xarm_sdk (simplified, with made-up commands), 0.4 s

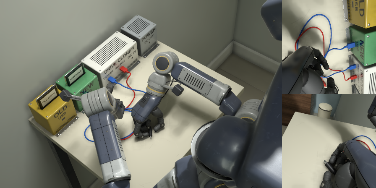R 414 62 0, -32 11 -94, 33 94 0, 10, tips 18 29 106, 18 65 108, 6 43 74, -10 40 66, -22 39 60. L 552 77 119, 46 -84 -30, 6 -31 95, 10, tips 18 -29 106, 18 -65 108, 6 -43 74, -10 -41 66, -22 -39 60. Base. Camera -90 576 1112, 45 -43 -78, -76 -65 -7
right.set_servo_cartesian([414.2, 62.1, -0.1, -180.0, -19.9, 160.8])
right.set_gripper_position(88)
right.move_thumb(17.5, 29.1, 106.2)
right.move_index(17.5, 64.7, 107.6)
right.move_middle(6.2, 43.5, 74.5)
right.move_ring(-9.7, 40.1, 66.3)
right.move_little(-21.5, 39.4, 59.9)
left.set_servo_cartesian([552.2, 77.4, 118.6, 107.8, -5.5, 26.9])
left.set_gripper_position(90)
left.move_thumb(17.7, -28.7, 106.1)
left.move_index(17.9, -64.7, 107.7)
left.move_middle(6.3, -43.1, 74.1)
left.move_ring(-10.3, -40.5, 65.6)
left.move_little(-21.6, -38.9, 59.8)
base.move(0.0, 0.0, 0.0)

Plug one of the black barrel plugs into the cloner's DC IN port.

right.set_servo_cartesian([401.3, 54.7, -2.2, -179.8, -19.9, 155.5])
right.set_gripper_position(91)
right.move_thumb(17.6, 29.1, 106.3)
right.move_index(17.4, 64.8, 107.6)
right.move_middle(6.2, 43.5, 74.6)
right.move_ring(-9.7, 40.8, 66.0)
right.move_little(-21.4, 39.5, 60.0)
left.set_servo_cartesian([552.2, 77.3, 118.7, 107.8, -5.5, 26.9])
left.set_gripper_position(91)
left.move_thumb(17.7, -28.5, 106.1)
left.move_index(17.9, -64.7, 107.6)
left.move_middle(6.2, -43.2, 74.1)
left.move_ring(-10.3, -40.4, 65.6)
left.move_little(-20.9, -39.5, 59.4)
base.move(0.0, -0.2, 0.0)
